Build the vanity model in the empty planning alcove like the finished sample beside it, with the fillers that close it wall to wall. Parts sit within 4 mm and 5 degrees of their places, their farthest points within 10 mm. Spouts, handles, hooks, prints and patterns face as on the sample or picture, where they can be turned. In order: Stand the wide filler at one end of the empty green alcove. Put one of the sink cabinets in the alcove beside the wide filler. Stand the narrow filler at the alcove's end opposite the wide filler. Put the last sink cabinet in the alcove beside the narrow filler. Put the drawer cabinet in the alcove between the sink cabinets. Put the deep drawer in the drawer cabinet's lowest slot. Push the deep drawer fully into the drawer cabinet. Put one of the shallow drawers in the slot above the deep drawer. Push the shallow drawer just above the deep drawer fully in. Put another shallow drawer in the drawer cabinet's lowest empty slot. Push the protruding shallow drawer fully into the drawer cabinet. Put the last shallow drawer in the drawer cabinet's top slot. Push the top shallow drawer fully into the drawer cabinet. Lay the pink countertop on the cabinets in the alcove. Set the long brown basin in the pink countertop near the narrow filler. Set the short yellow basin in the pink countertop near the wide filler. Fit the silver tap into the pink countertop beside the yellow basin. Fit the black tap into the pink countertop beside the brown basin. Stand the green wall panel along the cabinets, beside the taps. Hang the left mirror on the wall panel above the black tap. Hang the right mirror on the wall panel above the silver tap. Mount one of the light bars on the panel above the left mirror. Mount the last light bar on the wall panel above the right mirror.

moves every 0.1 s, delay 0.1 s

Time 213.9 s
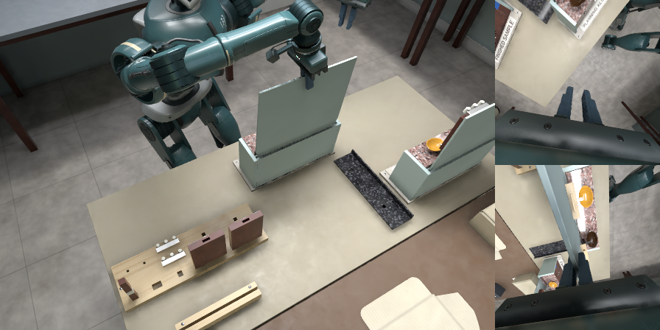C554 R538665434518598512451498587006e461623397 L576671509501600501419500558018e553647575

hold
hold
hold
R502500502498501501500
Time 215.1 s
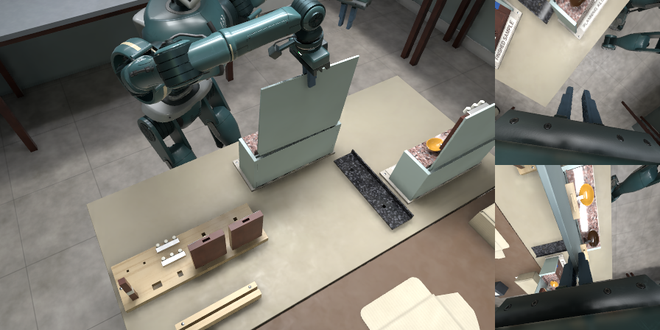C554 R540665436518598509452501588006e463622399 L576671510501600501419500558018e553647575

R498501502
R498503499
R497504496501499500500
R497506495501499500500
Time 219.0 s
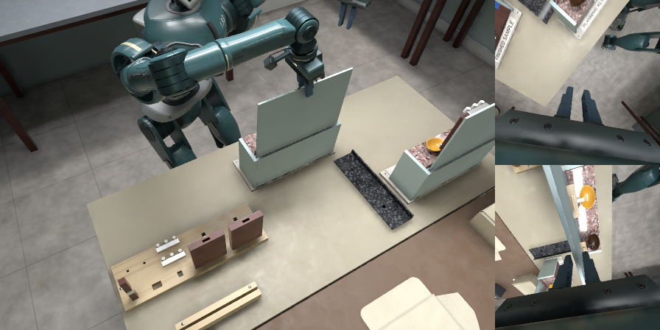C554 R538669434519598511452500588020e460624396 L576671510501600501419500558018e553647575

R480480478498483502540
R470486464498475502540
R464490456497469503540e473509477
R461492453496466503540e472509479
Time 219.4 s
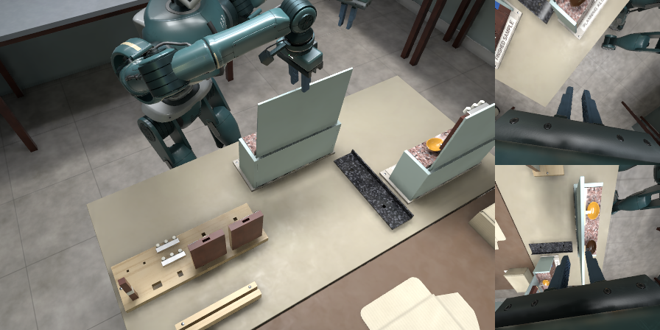C554 R530660425515598512432501574034e454624392 L576671510501600501419500558018e553647575

R461494453495466503540e472511480
R461497453495466502540e471513480
R461499452495465501540e469511483
R461500451495465501540e466506489
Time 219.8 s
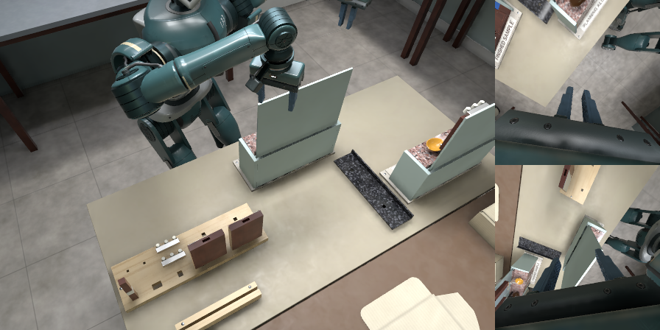C554 R513657405506599510405503532070e442629382 L576671510501600501419500558018e553647575

R461500452495466501500e463499495
R462504453495467501500e462499496
R463510454495469501500e463503496
R466522456496475501500e464512494
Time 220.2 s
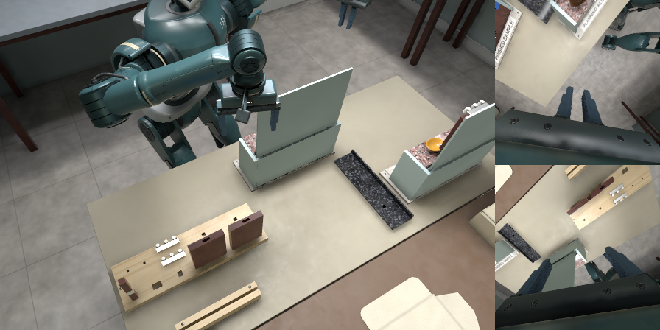C554 R497658384502600504402503481106e426630379 L576671510501600501419500558018e553647575

R470533461497481500500e468522491
R475543468498488500500e472527490
R480550475499494501500
R483554479
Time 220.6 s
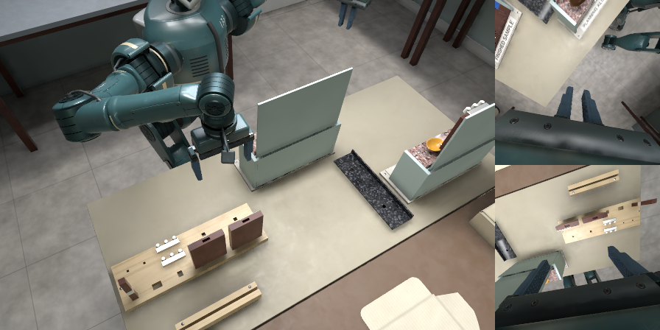C554 R484671367501600500411501454110e412638375 L576671510501600501419500558018e553647575

R485555481500499500500
R485555481
R485554481
R485552482
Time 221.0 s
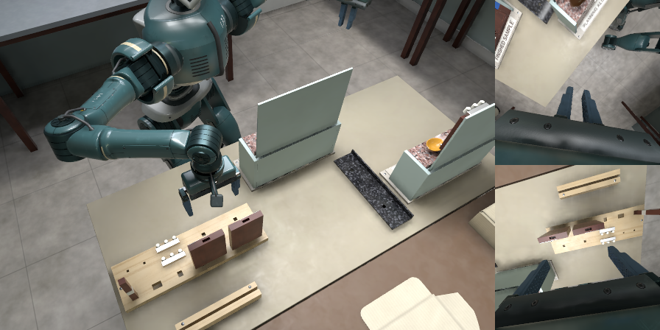C554 R477695358501600500413501451110e404650372 L576671510501600501419500558018e553647575

R486548483
R490536487
R494523492
R497510497
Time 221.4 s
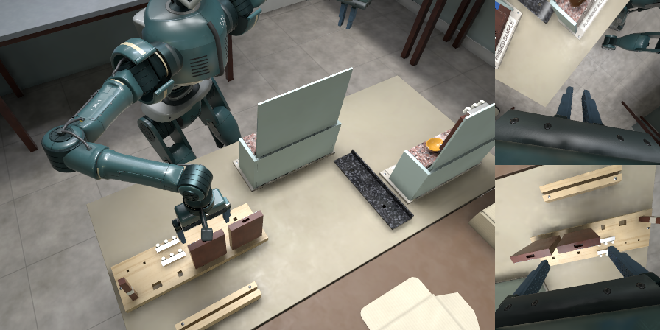C554 R471715351501600500413500451110e399658372 L576671509501600501419500558018e553647575

R499503499
hold
hold
hold
R501507501
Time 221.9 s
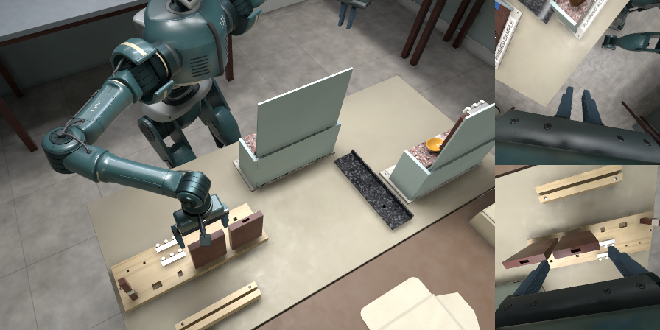C554 R470718349501600500412500452110e398659372 L576671510501600501419500558018e553647575

R502515501
R501520501
R501520500
R500519500e503501499
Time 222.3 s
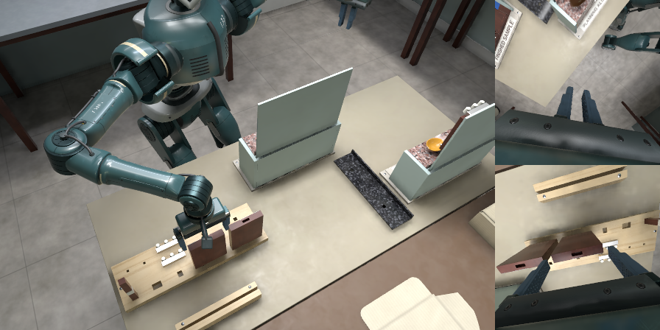C554 R471723350500600500413500452110e399660372 L576671510501600501419500558018e553647575

R500516500e503500499
R500509500
R500503500500500500486
hold
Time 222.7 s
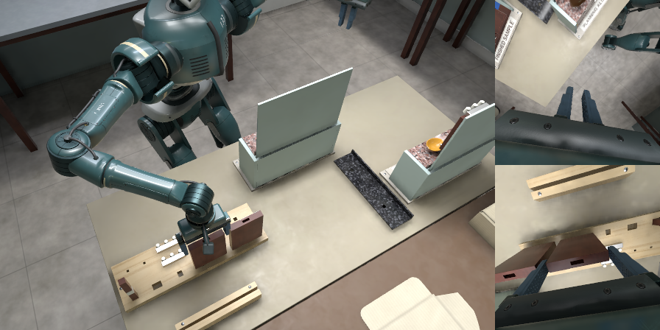C554 R471730350501600500413500452110e400661371 L576671510501600501419500558018e553647575

hold
hold
R500499500
R500492500500500500493
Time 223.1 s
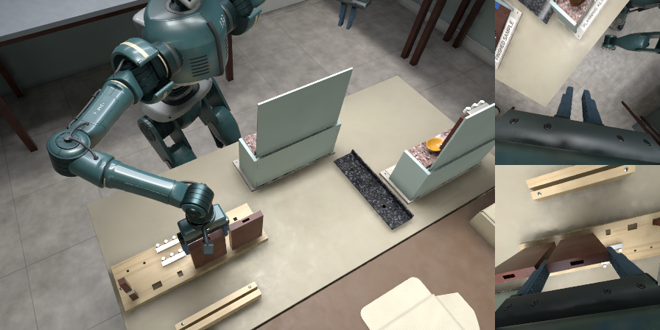C554 R471730350500600500412500452102e400661371 L576671510501600501419500558018e553647575

R500484502500500499504
R498477511
R495470521
R494462530
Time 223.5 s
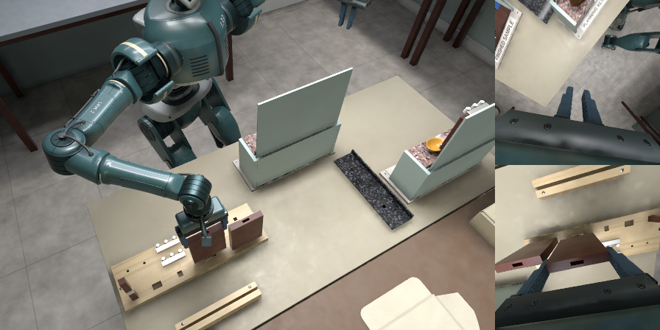C554 R470722353501600500413501452102e398660372 L576671509501600501419500558018e553647575

R492456536
R491453539500500501500
R491452540
R491452541e496487504
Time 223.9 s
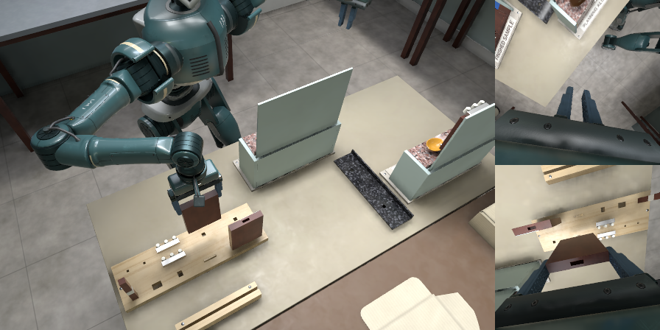C554 R466703368501600499412500452102e392659374 L576671510501600501419500558018e553647575

R491452541
R492452540
R494453541
R499457545
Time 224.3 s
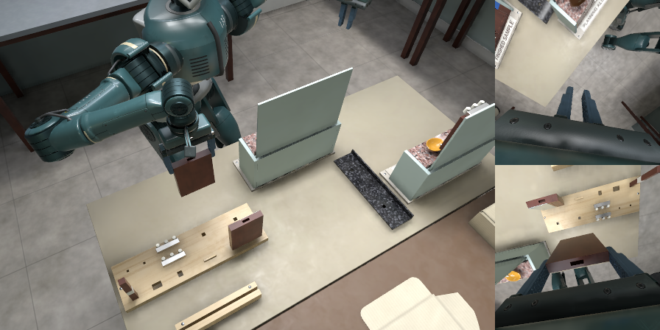C554 R463683386501600499413500452102e392653375 L576671510501600501419500558018e553647575

R506462548
R517471551e528460505
R527480552e536456508
R535490552e544458510
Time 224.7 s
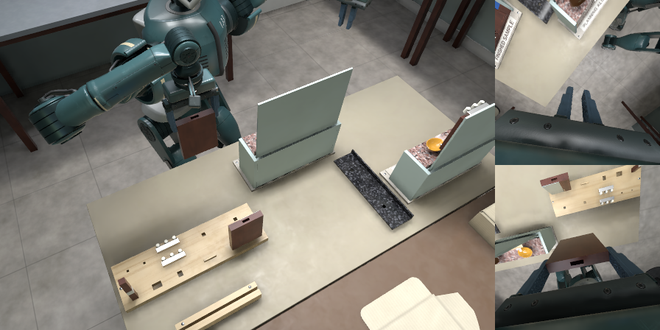C554 R466669407501600499413500451102e400640377 L576671509501600501419500558018e553647575

R540496550e549462513
R542499549e552466517
R542500549e554470522
R544501548e554474526
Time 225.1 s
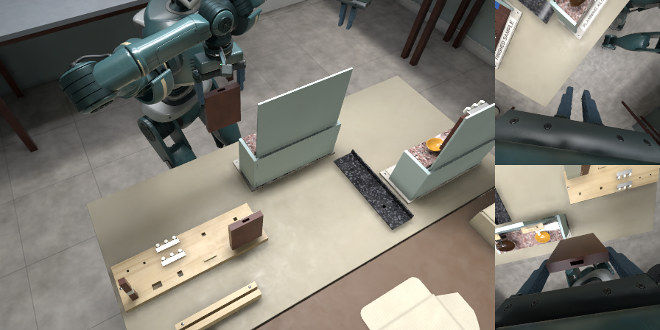C554 R483667428500600499413500451102e420623383 L576671510501600501419500558018e553647575

R546500546e554479529
R551500539e554486531
R556501531e553493531
R561501521e551500530
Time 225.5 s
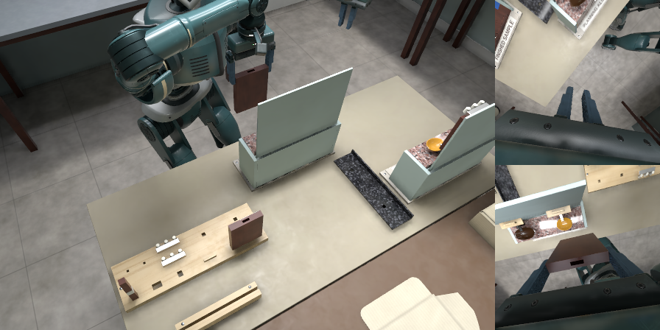C554 R502667446500600500413500451102e443614395 L576671510501600501419500558018e553647575

R564500513e549506529
R564500507e546511530
R564501504e544515532
R563501502
